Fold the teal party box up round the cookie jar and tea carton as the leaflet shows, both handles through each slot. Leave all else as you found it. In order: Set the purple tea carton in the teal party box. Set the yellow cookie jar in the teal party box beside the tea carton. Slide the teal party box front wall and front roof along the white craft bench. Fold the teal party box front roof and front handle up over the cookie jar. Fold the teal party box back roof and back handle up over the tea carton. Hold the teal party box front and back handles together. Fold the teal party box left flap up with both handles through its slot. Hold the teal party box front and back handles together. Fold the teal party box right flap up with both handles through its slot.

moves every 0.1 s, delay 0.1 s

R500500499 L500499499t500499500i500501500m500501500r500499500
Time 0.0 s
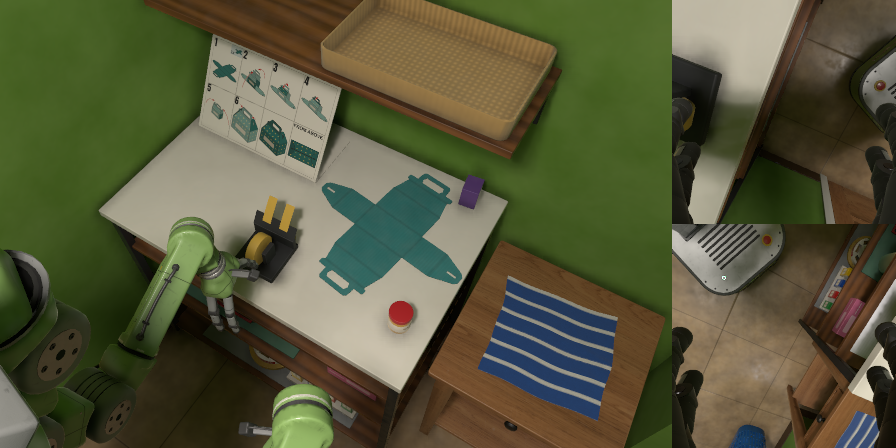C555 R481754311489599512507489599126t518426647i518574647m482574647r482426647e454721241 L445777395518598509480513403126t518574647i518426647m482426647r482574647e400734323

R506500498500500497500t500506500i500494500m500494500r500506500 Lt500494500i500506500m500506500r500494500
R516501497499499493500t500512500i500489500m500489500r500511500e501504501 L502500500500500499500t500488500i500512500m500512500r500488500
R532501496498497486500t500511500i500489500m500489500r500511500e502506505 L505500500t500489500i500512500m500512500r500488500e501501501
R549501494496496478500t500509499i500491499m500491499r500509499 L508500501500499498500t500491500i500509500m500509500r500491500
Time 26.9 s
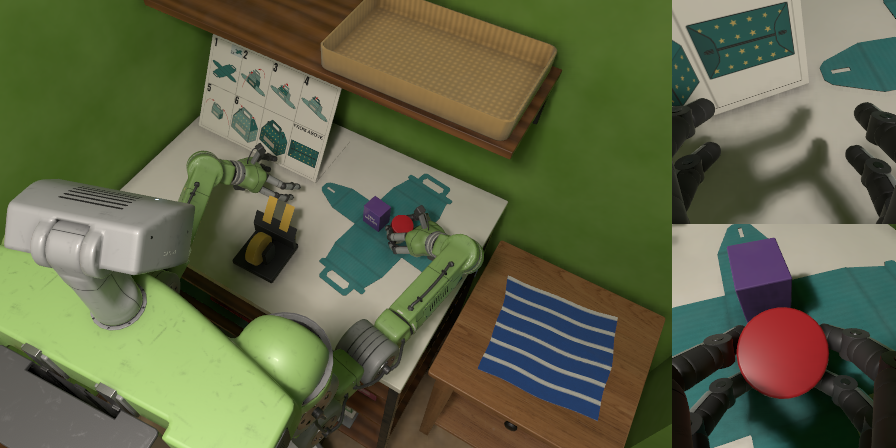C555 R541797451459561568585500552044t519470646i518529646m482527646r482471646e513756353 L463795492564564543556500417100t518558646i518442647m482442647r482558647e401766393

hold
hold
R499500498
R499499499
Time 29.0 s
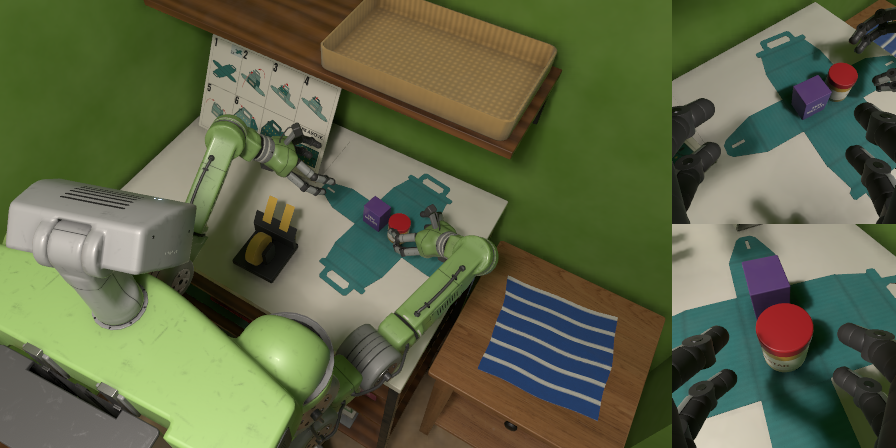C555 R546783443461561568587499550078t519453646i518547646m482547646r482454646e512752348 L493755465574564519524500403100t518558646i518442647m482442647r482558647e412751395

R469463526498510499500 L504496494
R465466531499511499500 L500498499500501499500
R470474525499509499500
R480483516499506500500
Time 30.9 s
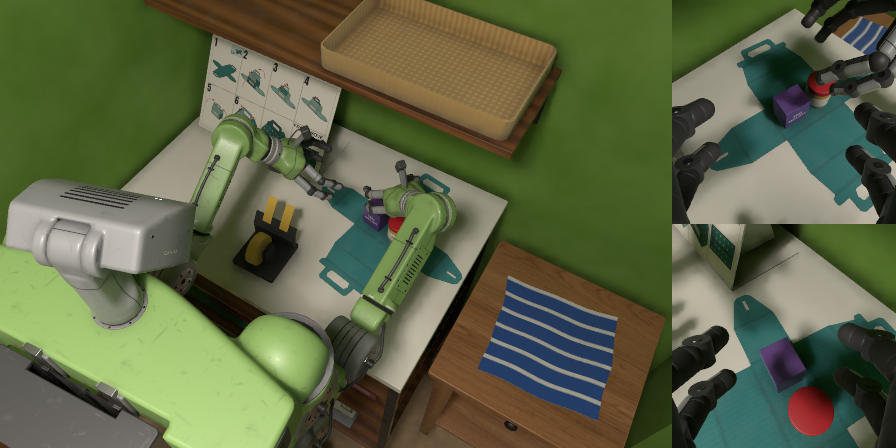C555 R531766455475565572594500533078t519453646i518547646m482547646r482454646e505749346 L496755461575564515521499402100t518558646i518442647m482442647r482558647e413751391

B460469494
B453465492
B449462492
B448461492
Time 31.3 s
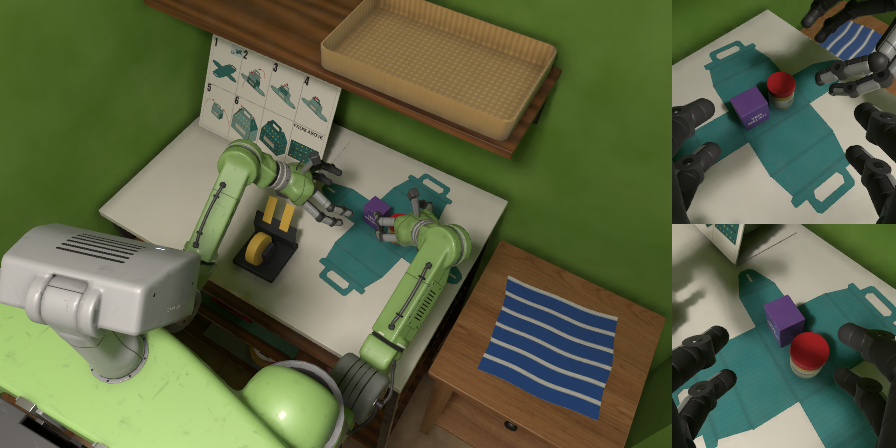C555 R538765430476564573595500531078t519453646i518547646m482547646r482454646e509749322 L503753437575564515519500402100t518558646i518442647m482442647r482558647e419751368

B449461492
B453464492
B458468493
B466474494
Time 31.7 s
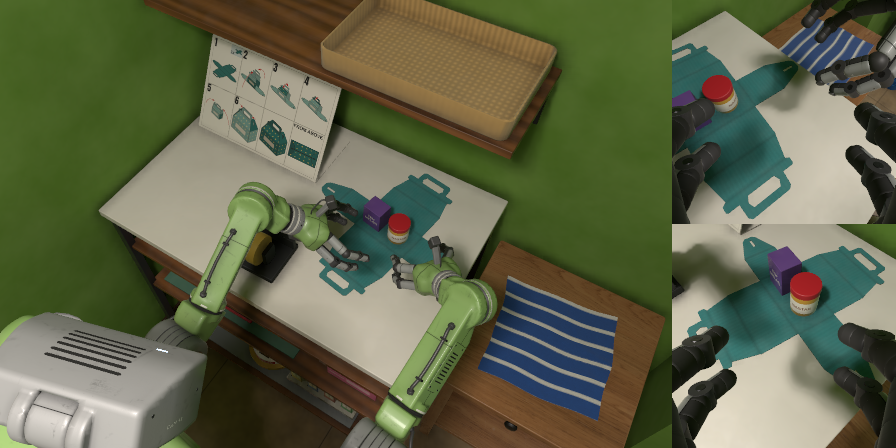C555 R545765402478564574596500529078t519453646i518547646m482547646r482454646e514749296 L510753409576564513517500401100t518558646i518442647m482442647r482558647e425751344

B475481496
B486490498
hold
hold
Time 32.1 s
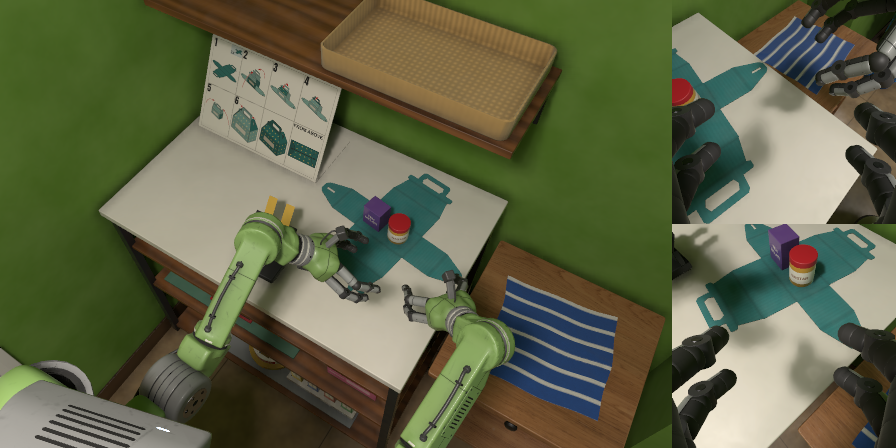C555 R548765389478564574596500528078t519453646i518547646m482547646r482454646e515749286 L513753397576564512516500401100t518558646i518442647m482442647r482558647e427751335

hold
hold
hold
hold
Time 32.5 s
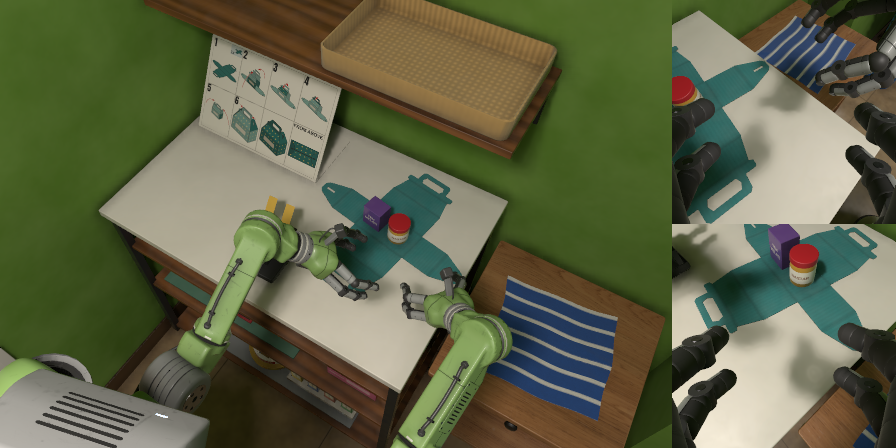C555 R548766391479564574596500528078t519453646i518547646m482547646r482454646e515749286 L513754399576564512516500401100t518558646i518442647m482442647r482558647e426751335

hold
hold
hold
hold
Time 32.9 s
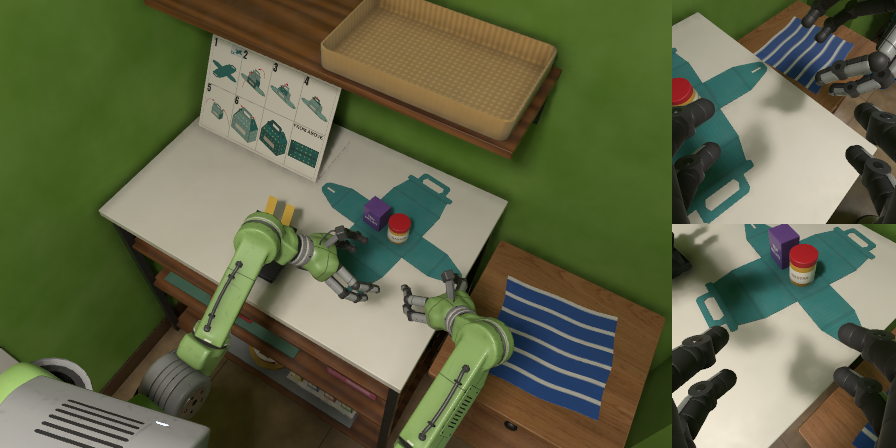C555 R548765390479564574596500528078t519453646i518547646m482547646r482454646e515749286 L513754398576564512516500401100t518558646i518442647m482442647r482558647e427751335

R495502504500503500500t500503500i500498500m500497500r500503500 L493504497504503499500t500494500i500501500m500501500r500499500
R490506509500507500500t500506500i500495500m500494500r500505500 L486510493509507497500t500488500i500507500m500507500r500493500
R481512519500514500500i500495500 L475520490515513494500t500486500i500511500m500511500r500489500
R473517529500520500500t500502500r500504500 L465528489520519492500t500492500i500511500m500511500r500489500
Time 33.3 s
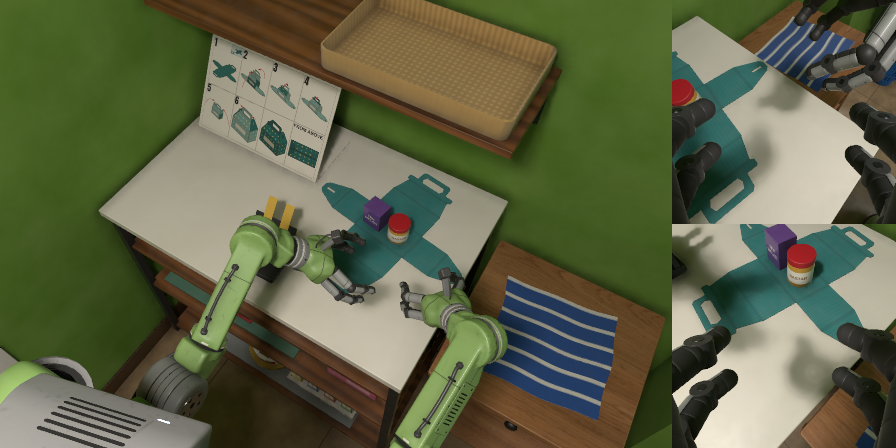C555 R546767393483564575598500521071t519457647i518544646m482543646r482457646e512751286 L509757397578561512509508401088t518549647i518446647m482446647r482554647e421756331

R466522537500525500500t500506500i500491500m500491500r500510500 L460533487523522491500i500511500m500511500r500489500
R464525541500528499500t500501500i500499500m500499500r500501500 L459534487524522491500t500499500i500512500m500512500r500488500
R463527543501529499500 L459535486525523491500t500497500i500512500m500512500r500488500
R463525543501529499500 L460535486525523491500t500494500i500512500m500512500r500488500
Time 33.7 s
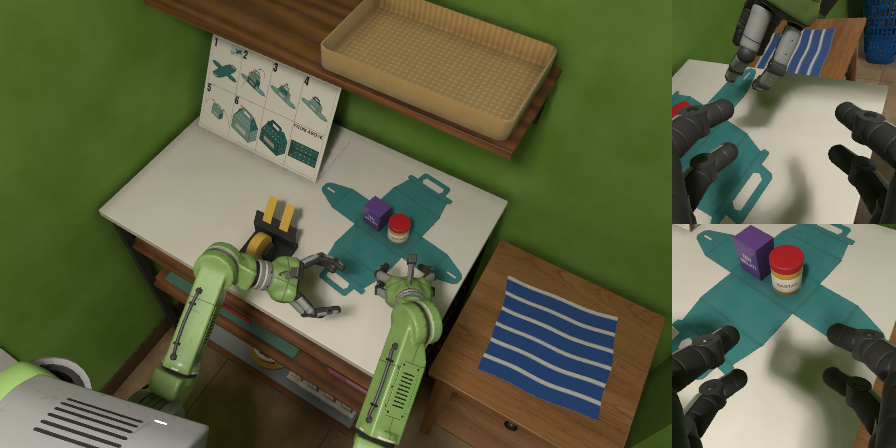C555 R533777409511565575599500486062t519461647i518539647m482538646r482462646e501754292 L493770391588547505483541410068t518544647i518460647m482460647r482540647e411768320

R462525543501529499500i500501500 L460535486525523491500t500492500i500512500m500512500r500488500
R463525543501528499500t500499500 L462535486526522490500t500488500i500505500m500505500r500495500
R467525539501525500500 L468536484526517489500t500488500i500506500m500506500r500494500
R474524534501521500500 L476537482527512488500t500497500i500506499m500506499r500494499
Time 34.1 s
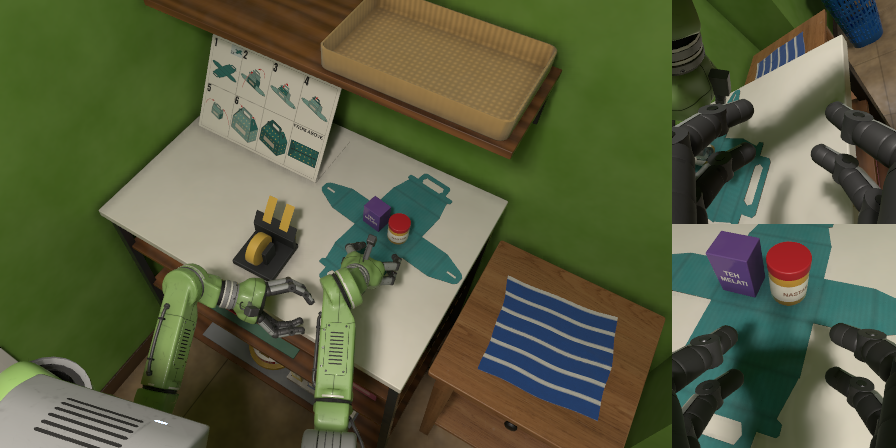C555 R518790429542565563583500445066t519459646i518541646m482540646r482460646e491749312 L476786385594533492468576444043t518530647i518471647m482471647r482529647e406774314

R484523524501515500500 L484538478528506485500t500499500i500502500m500502500r500498500
R492522516501509500500e490487533 L490540475529502483500t500498500i500502500m500502500r500498500e498509482
R498521508501504500500 L494539475528499482500t500487497i500515496m500515496r500485496
R502517503 L495536477526498484500t500499500i500501500m500501500r500499500
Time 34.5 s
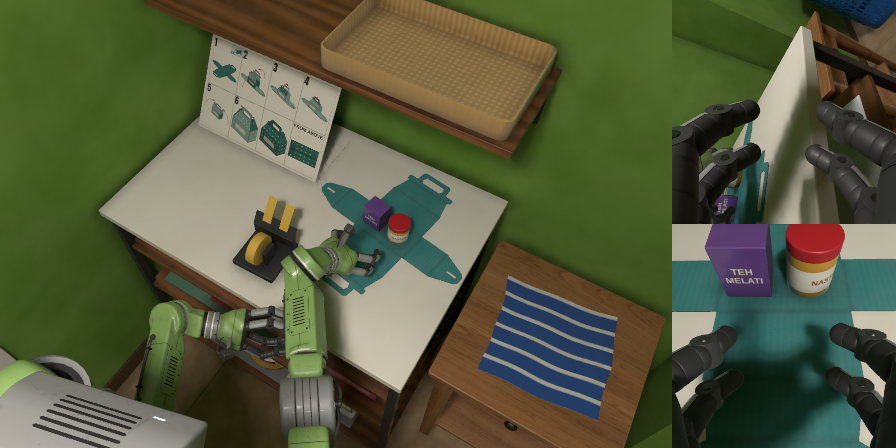C555 R514799437552564557574500433066t519459646i518541646m482540646r482460646e486743326 L471800377599515495484596476037t518528647i518475647m482475647r482525647e405778303

R503512499500500500500 L496526483519498488500t500500501
R502507498 L497516490512499493500r500507502
R501506494m500501501e501500501 L499507496506500497500e500509499
R500506491r500499501e500512492 Lt500499500i500498500m500498500e500506499
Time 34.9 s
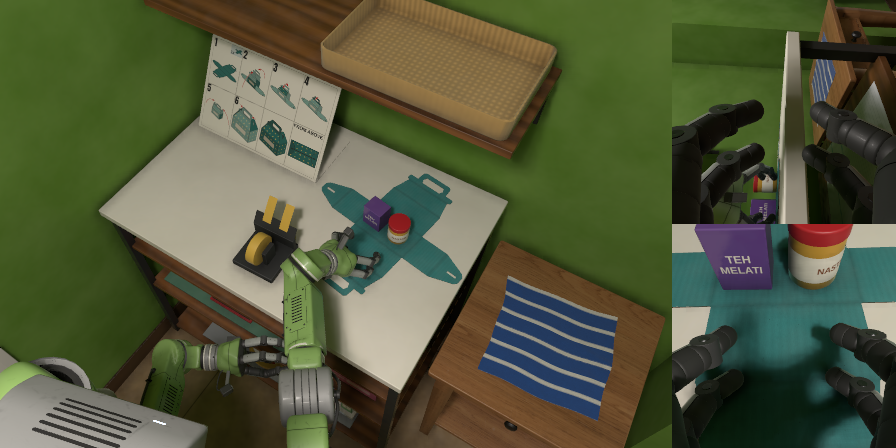C555 R514802438552563557574500432066t519459646i518541646m482540646r482460646e486742327 L469809371600500500500600499033t518526647i518476647m482476647r482524647e405782300

R499506486 Lr500501500
R498506481
R497506476
R497507472m500504500r500502500
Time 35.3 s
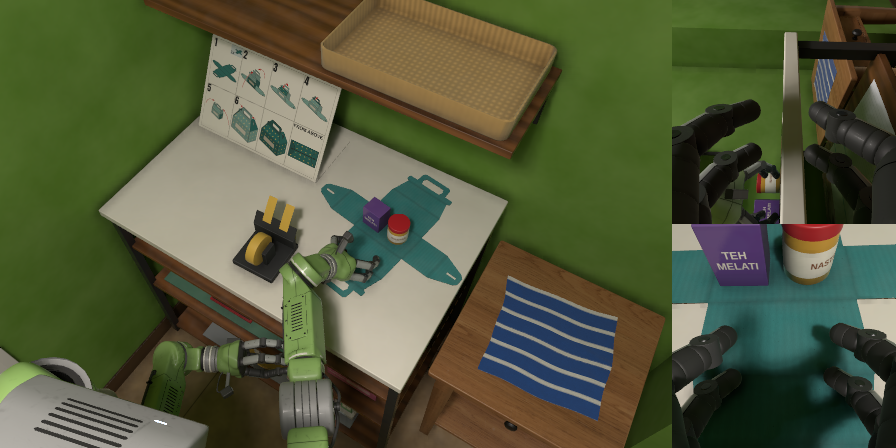C555 R513802433552563557574500433066t519459646i518541646m482539647r482457647e486750320 L469809371600500499500600500034t518525647i518475647m482475647r482525647e405782300

R496506468
R496506467499499501500m500505500
R497506469r500503500
R498506472498499500500m500505501
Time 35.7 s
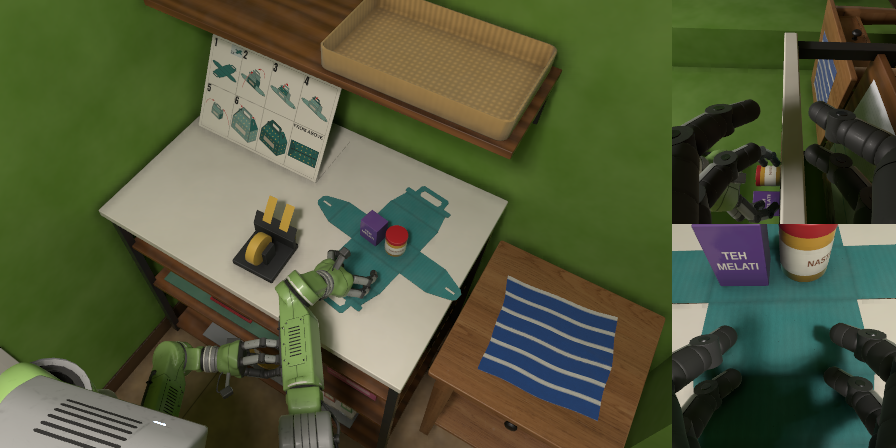C555 R511802422551563558575501434066t519459646i518541646m482539646r482458647e486758307 L469809371600500499500600500034t518525647i518475647m482475647r482525647e405782300

R498506478m500506501
R499506484
R500506490
hold
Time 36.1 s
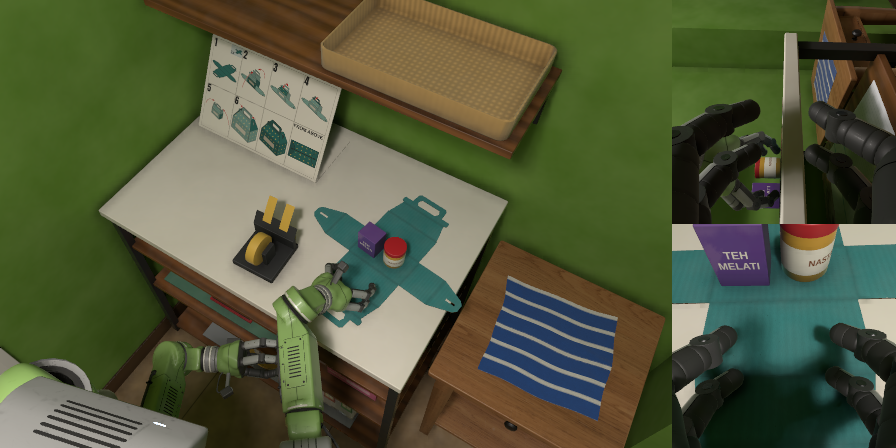C555 R510802415551563558575500434066t519459646i518541646m482540647r482459647e486760302 L469809371600500499500600500034t518525647i518475647m482475647r482525647e405782300

hold
Rm500506500
Rr500502499
L501499499
L502500498
Rr500501500
hold
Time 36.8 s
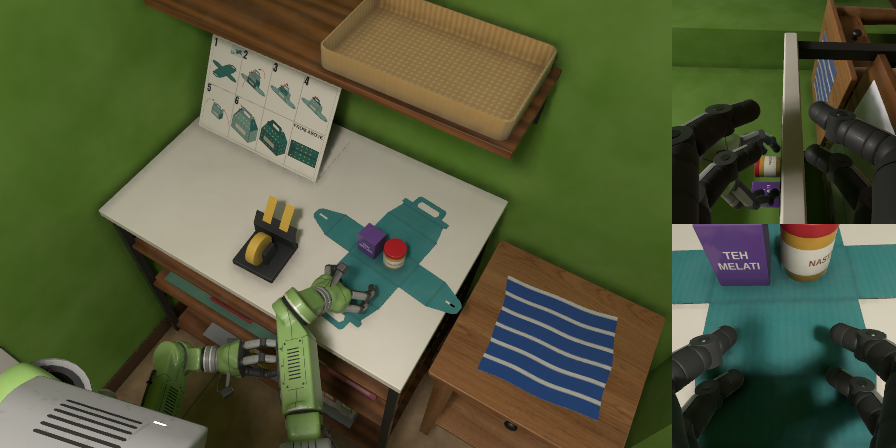C555 R510802415551564558575500434066t519459646i518541646m482541647r482459646e486760302 L470810371600500499500600500034t518525647i518475647m482475647r482525647e405782300

R501506496
hold
R501506495
R500506493r500501501
R500506488
R499506482
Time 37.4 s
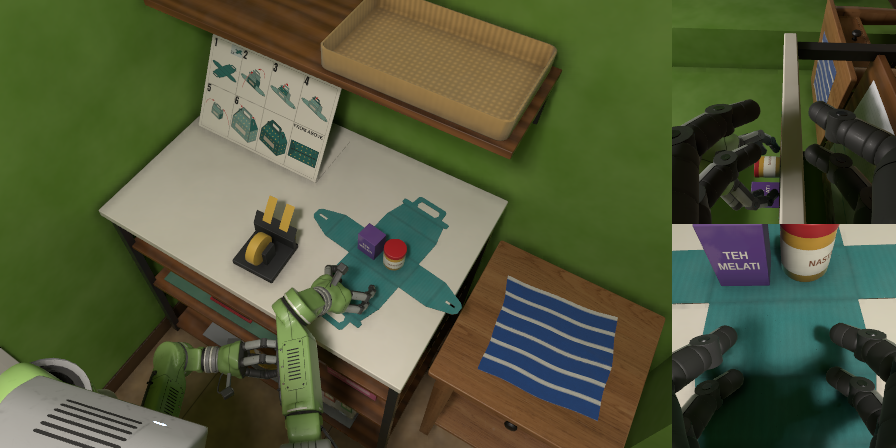C555 R510802414551564558575500434066t519459646i518541646m482541647r482460646e486761300 L470810371600500499500600500034t518525647i518475647m482475647r482525647e405782300

R499506474499499501500
R498506467
R497506462499499500500r500499500
R497506460
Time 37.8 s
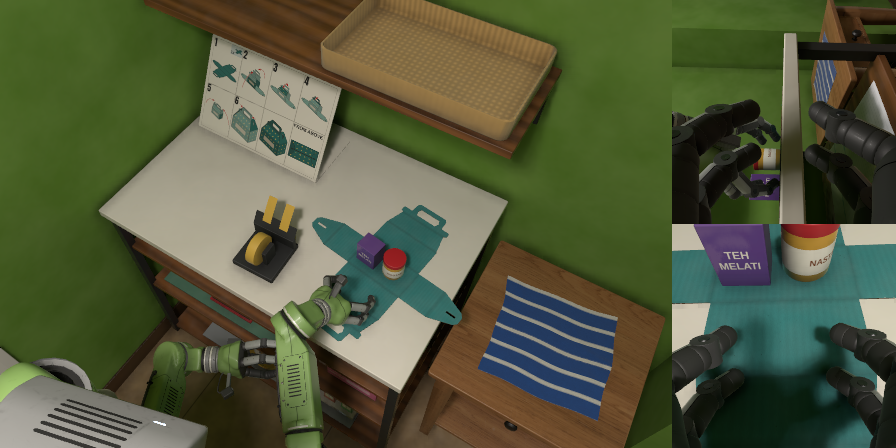C555 R508802402550563559576500436066t519459646i518541646m482541646r482460647e487765288 L470810371600500499500600500034t518525647i518475647m482475647r482525647e405782300

R497506459499499500500
R497506459
R497506459m500506501
R497506461498499501500
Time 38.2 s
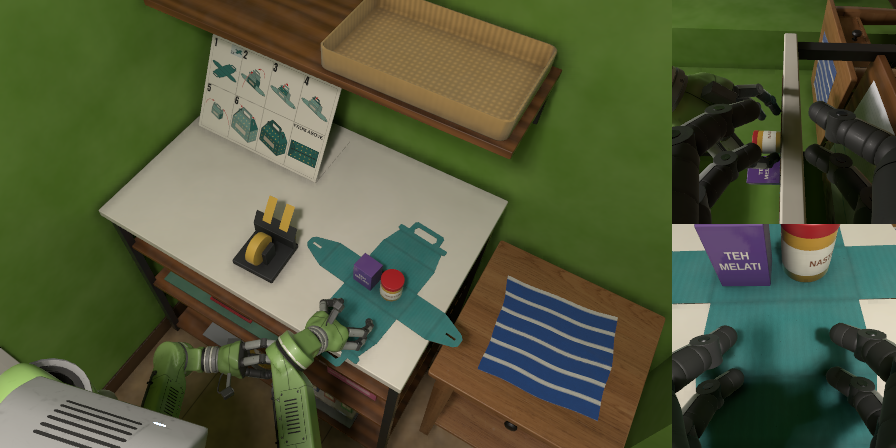C555 R507802387549563560577500437066t519459646i518541646m482541647r482460647e488768273 L470810371600500499500600500034t518525647i518475647m482475647r482525647e405782300

R498506466
R498507472
R499507479m500506500
R500507486r500498500
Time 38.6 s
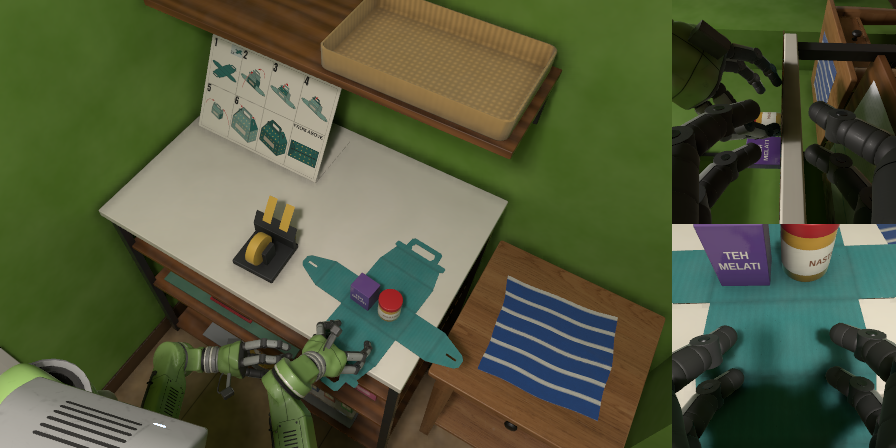C555 R505802376548563561578500438066t519459646i518541646m482541647r482460647e490769263 L470810371600500499500600500034t518525647i518475647m482475647r482525647e405782300

hold
R501506495
hold
Rm500507500
hold
R500504496t500495500i500505500m500513500r500494500 L503499500t500494500i500505500m500505500r500494500
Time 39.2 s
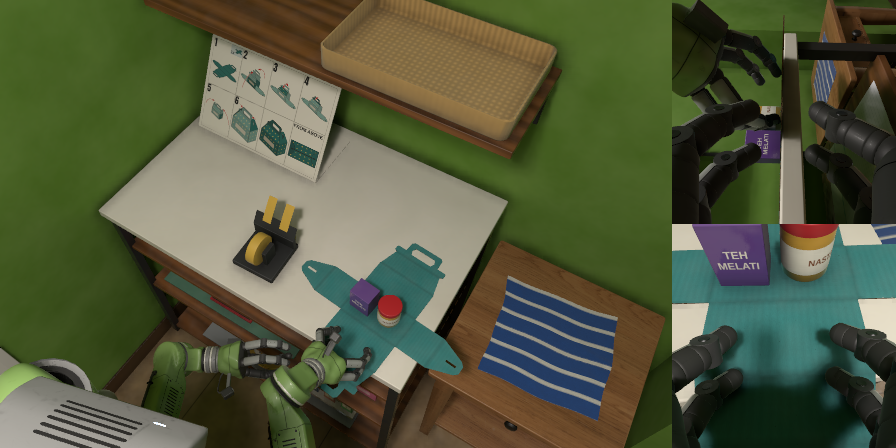C555 R505802375548564560578500438066t519459646i518541646m482540647r482459647e490769262 L470810371600500499500600500034t518525647i518475647m482475647r482525647e405782300

R500497496t500489500i500511500m500520499r500487500 L509499500
R502487497t500485500i500515500m500528498r500478499 L517500500t500494500i500505500m500505500
R505472500501499501500t500488500i500513500m500519498r500479498 L526500499t500494500i500505500m500505500r500494500
R513462503503498503500m500503500r500493499 L532499499t500494500i500505500m500505500r500494500
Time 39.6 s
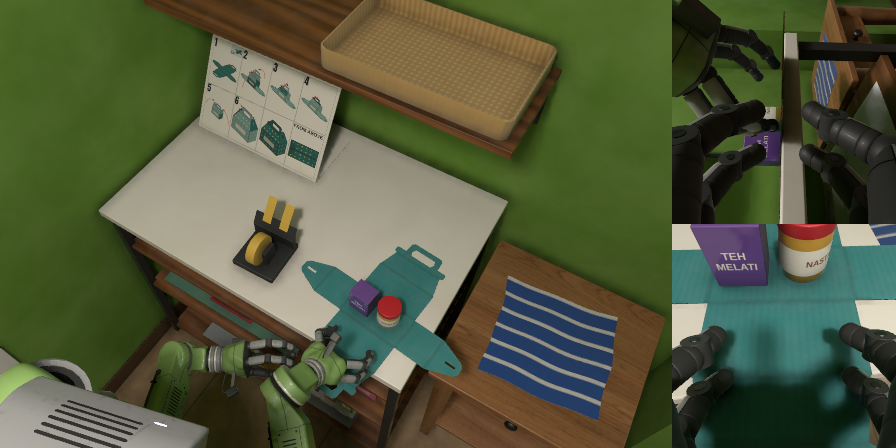C555 R506797374547564560578501438094t519445647i518555647m482565646r482440646e490767261 L476810371600500499500600500021t518517647i518480647m482480647r482519647e405782300

R526461505505496506500m500494501r500501500 L532499499t500494500i500505500m500505500r500494500
R539463508507494509500m500493501r500504501 L528500499t500494500i500505500m500505500r500494500
R547465510509492511500r500503501 L521500499t500494500i500505500m500505500r500494500
R550467513510492512500 L513500499t500494500i500505500m500505500r500494500
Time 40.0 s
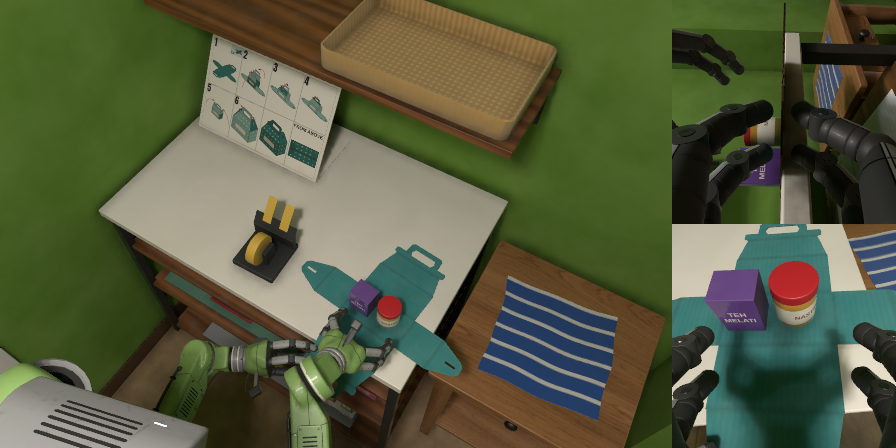C555 R518783377537564568582513444100t519442647i518558647m482559646r482441646e491764261 L487809371600500499500600500009t518511647i518486647m482486647r482512647e404783303

R550472516510493513500 L506500500t500494500i500505500m500505500r500494500
R549482522511494516500 L502499500i500505500m500505500r500494500
R546495531513497520500 Li500505500m500505500
R545505537513500523500 Lt500495497i500506497m500506497r500494497
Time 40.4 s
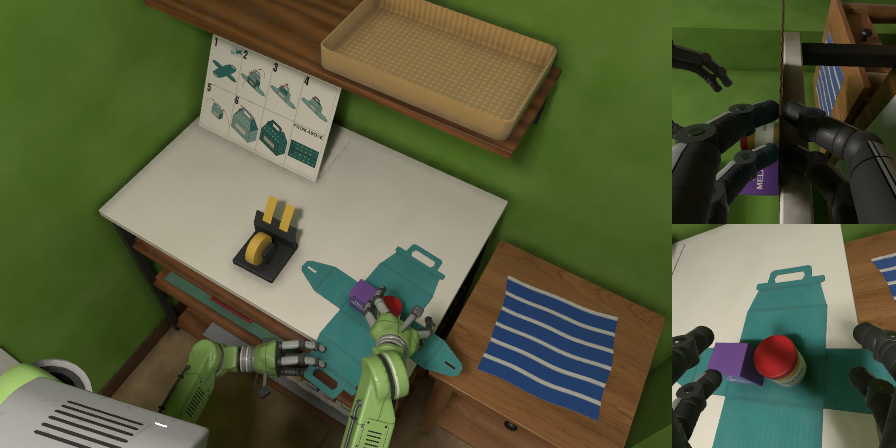C555 R538774386517558580581538456100t519442647i518558647m482559646r482442647e499762271 L490809371600500499500600500000t518505647i518490647m482490647r482506647e405783303

R544511541513501524500 Lt500486492i500519490m500518490r500481489
R542513541513502524500 L500500499500500499500t500478486i500529481m500529481r500470480
R538515540512502523500 L500499499499500498500t500476485i500533479m500532479r500468478
R530517535510502519500 L499499499498500497500
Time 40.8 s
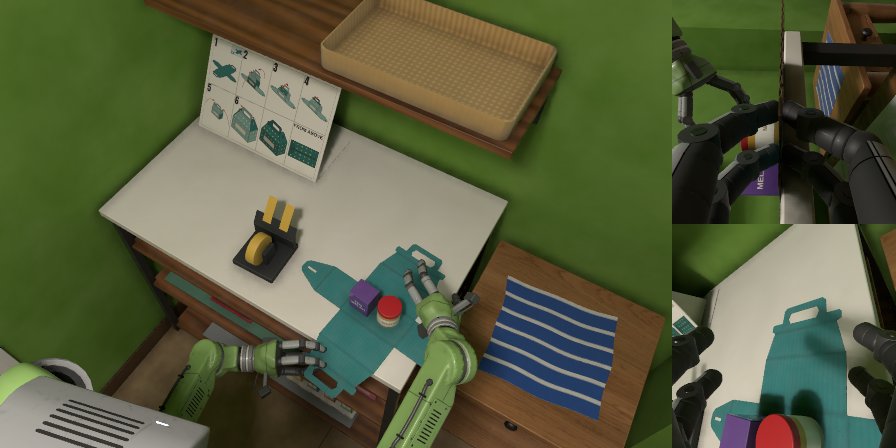C555 R559778405498543590559574466100t519442647i518558647m482559646r482442647e514760287 L490809371600499499501600499000t518503646i518492646m482492646r482504646e405783303

R519521528507501513500 L499497499496500494500i500532480m500531480
R507524522504501507500 L499496499493500491500r500470479
R499525518 L498496500491500489500
R495522513 L498496500491500488500
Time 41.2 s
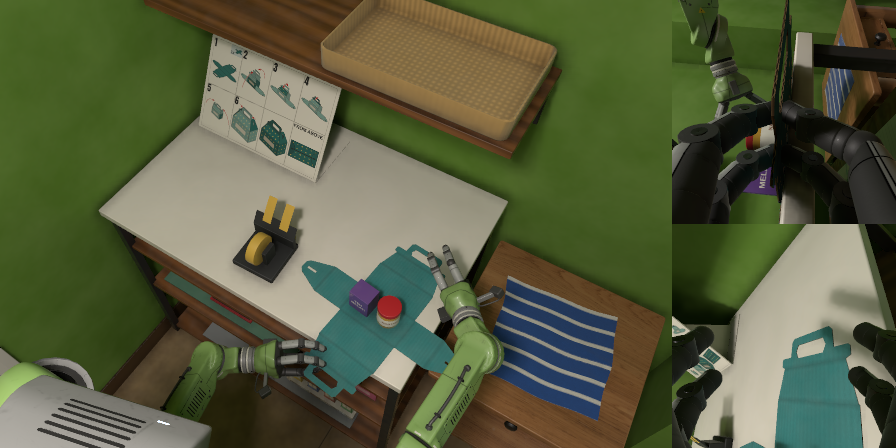C555 R565787415495535593548583472100t519442647i518558647m482559646r482442647e521760295 L490808371599488500511599490000t518503646i518492646m482492646r482503645e405784305

R496515508 L498496500491500488500
R497507504 L499497500492500490500
L499497499494500493500
L499497500497500495500
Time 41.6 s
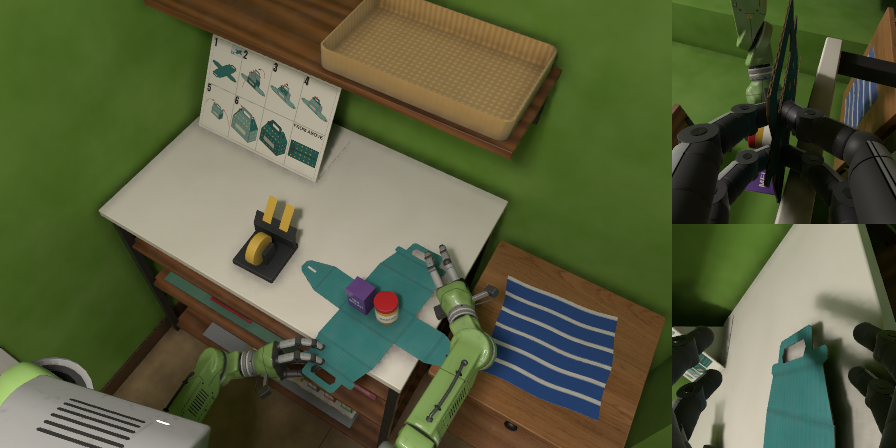C555 R564791418495536593549583471100t519442647i518558647m482559646r482442647e521760297 L489807371597476501524595481000t518503646i518492646m482492646r482503645e406785307

L499499499
Lt500478486i500532479m500532479r500471480
hold
hold
hold
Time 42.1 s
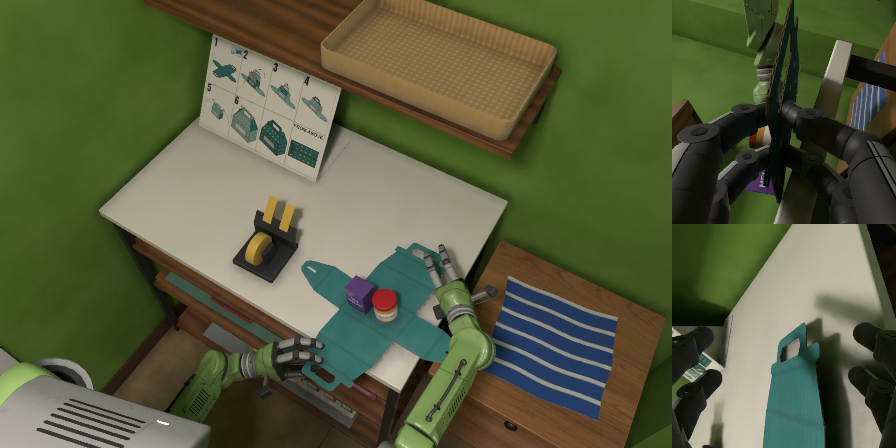C555 R564791418495536593549582471100t519442647i518558647m482559646r482442647e521760297 L489806371596473502527594479000t518503646i518492646m482492646r482503645e406785307

hold
hold
R500499499 L499499499
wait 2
Lr500471481
R499499499
R496499500 L499499500
R493500503
R490500508
R489500512 L499498500499500500500
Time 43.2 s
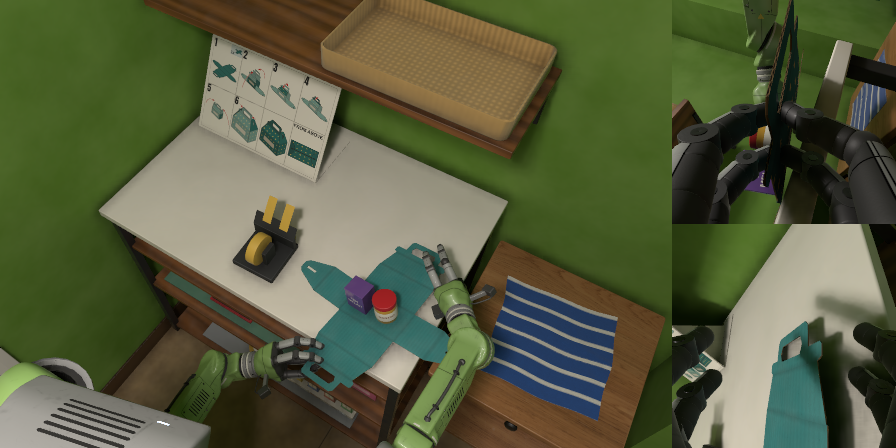C555 R562791419495536593549583471100t519442647i518558647m482559646r482442647e521760298 L489806371596473502527594479000t518503646i518492646m482492646r482503645e406785307

R488499514 L499497500498500502500
R488499514500499500500 L498494500497501504500
R490493510500497499500 L499488501495504512500
R492487504500495499500 L500481503492506520500
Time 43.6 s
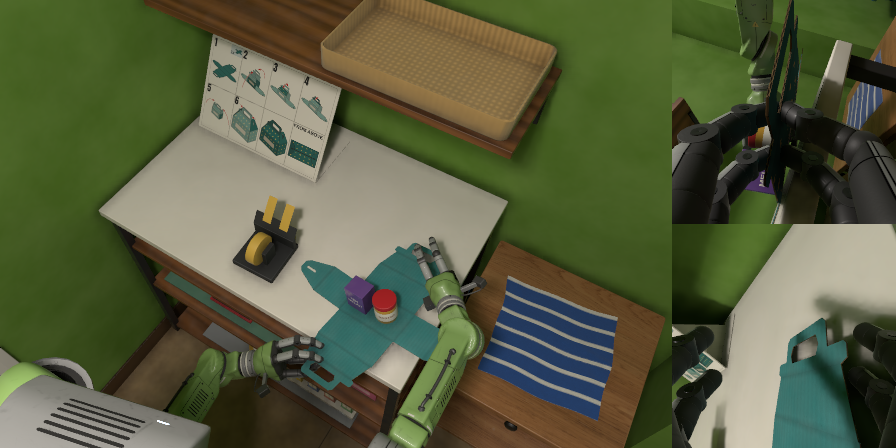C555 R557791425494536593549582472100t519442647i518558647m482559646r482442647e520758302 L489804372598478501521595476000t518503646i518492646m482492646r482503645e405784305

R494481498500493499500 L503476504491505527500
R494478494500491499500m500499500 L506474505491504531500i500533478m500532479r500472482
R494476492500490498500 L510473507489504530500
R493477491500490498500 L511475509486503527500
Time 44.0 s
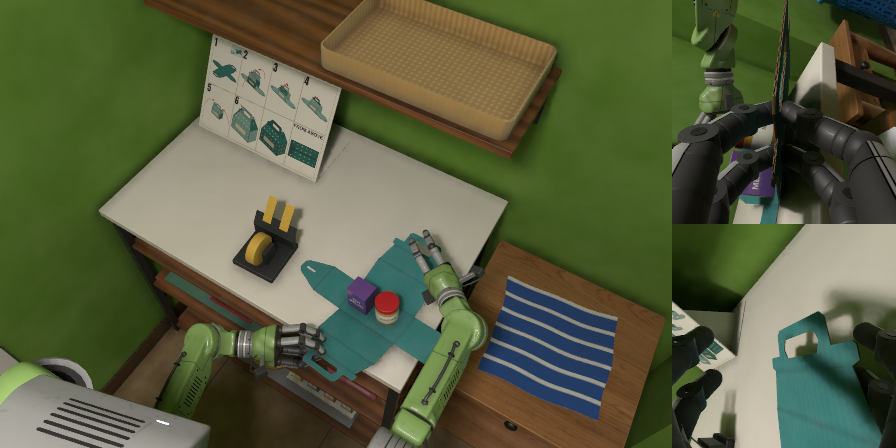C555 R555784424485536592553581477100t519442647i518558647m482559646r482442647e522755302 L491796374598517494482591464000t518503646i518492646m482492645r482503645e405778305

R492478490500490498500m500498501 L512476512483501522500
R491478489500489498500 L512477514481500518500
R489479488498487498500 L512479514480500516500
R488480487497485498500 L513480516480500516500
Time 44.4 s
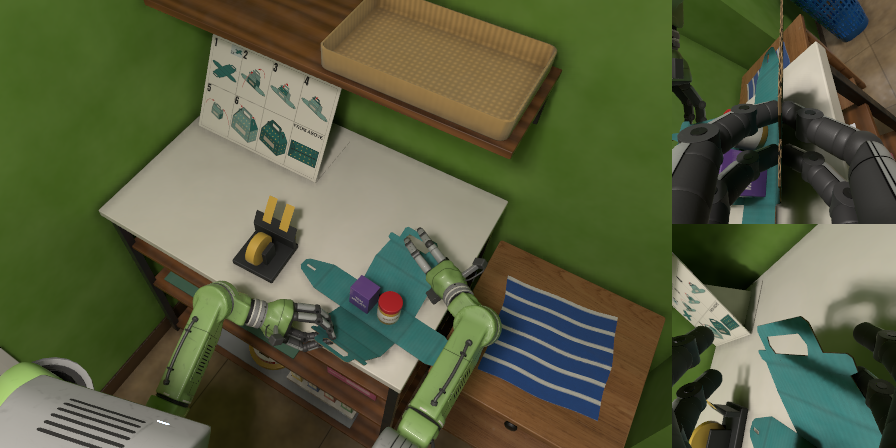C555 R551775420472537589559579486100t519442647i518558647m482559647r482442647e524752302 L496787379589544485456570444000t518503646i518492646m482493645r482504646e412771320

R487481485496484497500 L514482518480500516500
R486482484496483497500 L516484520479501516500
R485483483496483497500e509486506 L517486521479500517500
R485484482497483496500e508489508 L518489522479500517500
